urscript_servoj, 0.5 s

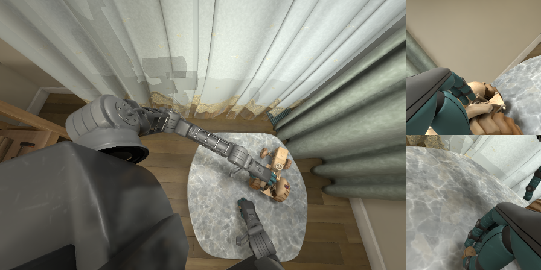R joints 61 49 -120 108 -154 17 -150, 333 -117 552, 0 0 -100, 36 93 0, 11, tips 15 33 125, 24 59 125, 7 59 125, -10 40 59. L joints 16 28 -53 101 27 -29 4, 469 -28 647, 24 -29 -93, -60 70 -38, 70, tips 15 -4 125, 21 -89 126, 4 -89 125, -12 -90 122. Torso joints 232. Base. Camera 182 52 1370, 14 33 -93, 92 -38 0
servoj([1.0713, 0.8528, -2.0879, 1.8780, -2.6897, 0.2889, -2.6262]) # right
rq_move(225) # right
set_thumb([0.015, 0.033, 0.125]) # right
set_index([0.024, 0.059, 0.125]) # right
set_middle([0.007, 0.059, 0.125]) # right
set_ring([-0.010, 0.040, 0.059]) # right
servoj([0.2821, 0.4831, -0.9255, 1.7617, 0.4654, -0.5127, 0.0665]) # left
rq_move(68) # left
set_thumb([0.015, -0.004, 0.125]) # left
set_index([0.021, -0.089, 0.126]) # left
set_middle([0.004, -0.089, 0.125]) # left
set_ring([-0.012, -0.090, 0.122]) # left
set_torso([0.232])
set_base([0.000, 0.000, 0.0000])

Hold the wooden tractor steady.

servoj([1.2597, 0.9463, -2.1427, 2.0371, -2.5560, 0.3530, -2.6477]) # right
rq_move(255) # right
set_thumb([0.016, 0.044, 0.121]) # right
set_index([0.023, 0.054, 0.124]) # right
set_middle([0.006, 0.054, 0.124]) # right
set_ring([-0.010, 0.043, 0.056]) # right
rq_move(111) # left
set_thumb([0.015, -0.012, 0.125]) # left
set_index([0.021, -0.083, 0.126]) # left
set_middle([0.004, -0.079, 0.125]) # left
set_ring([-0.012, -0.080, 0.122]) # left
set_base([0.000, 0.000, -0.0001])
